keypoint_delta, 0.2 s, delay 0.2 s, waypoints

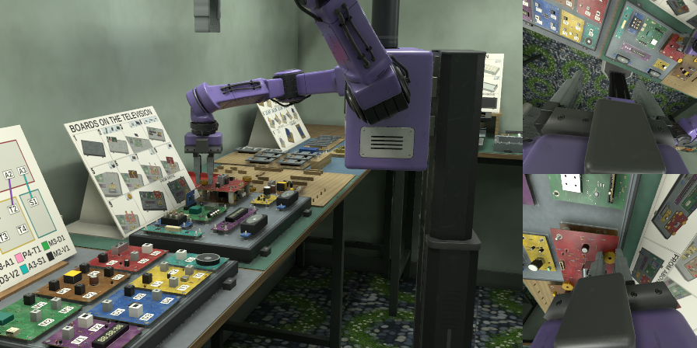R -150 380 1707, 0 100 1, -100 0 3, 21. L -106 -12 1343, 0 100 0, 13 0 99, 94. Base. Camera 1275, 0 21 98, 100 -1 0

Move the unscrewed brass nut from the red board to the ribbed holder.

R500499496468501520533501481 L501501499499500500499500500 B500500500
